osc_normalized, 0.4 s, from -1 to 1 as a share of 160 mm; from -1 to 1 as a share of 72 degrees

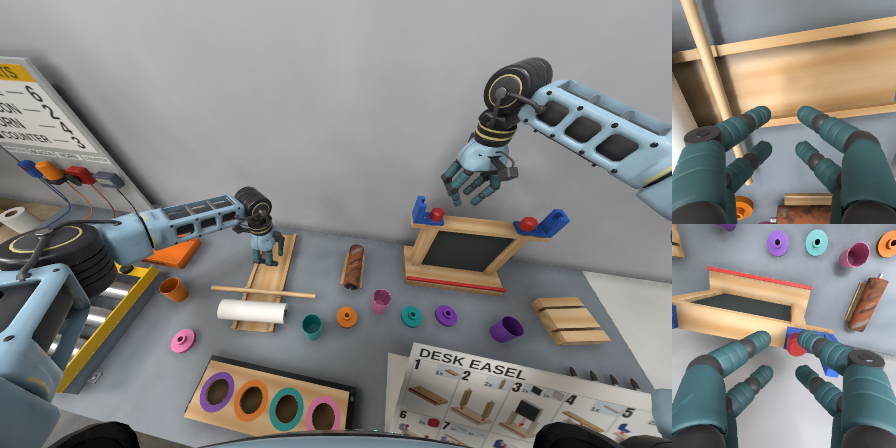R 525 -289 352, -1 -5 -100, -4 100 -5, 22, tips 18 -19 131, 19 19 131, -19 19 131, -19 -18 131. L 525 200 100, -1 0 -100, 98 -22 -1, 22, tips 19 19 131, 19 -19 131, -19 -19 131, -19 19 131. Base. Head 0 48. Camera 135 3 688, 67 0 -75, 0 -100 0

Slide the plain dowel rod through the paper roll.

[-0.002, 0.007, 0.002, 0.000, 0.000, 0.000, 0.62, 0.000, 0.000, 0.000, 0.000, 0.000, 0.000, 0.000, 0.000, 0.000, 0.000, 0.000, 0.000, -0.001, 0.005, 0.000, 0.000, 0.000, 0.000, 0.61, 0.000, 0.000, 0.000, 0.000, 0.000, 0.000, 0.000, 0.000, 0.000, 0.000, 0.000, 0.000, -0.210, 0.475, 0.092, 0.000, 0.000]
